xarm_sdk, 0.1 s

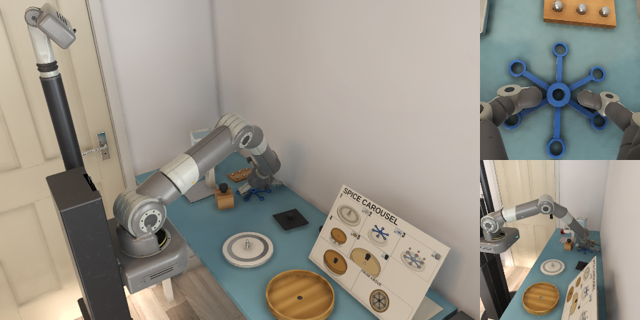R 691 402 19, 9 60 -80, 99 -3 10, 44, tips 0 -35 158, 30 125 157, 0 32 160, -30 125 157. Camera -187 -1024 1073, 44 76 -47, 85 -52 -5
arm.set_servo_cartesian([691.0, 401.9, 18.6, 173.1, -36.7, 92.6])
arm.set_gripper_position(245)
arm.move_thumb(0.0, -34.8, 157.8)
arm.move_index(30.3, 125.0, 156.5)
arm.move_middle(0.0, 32.5, 160.0)
arm.move_ring(-30.3, 125.1, 156.5)

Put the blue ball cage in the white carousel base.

arm.set_servo_cartesian([690.8, 402.6, 13.8, 173.0, -36.8, 92.6])
arm.set_gripper_position(249)
arm.move_thumb(0.0, -35.5, 158.2)
arm.move_index(30.3, 124.9, 156.6)
arm.move_middle(0.0, 32.8, 160.1)
arm.move_ring(-30.3, 125.0, 156.6)
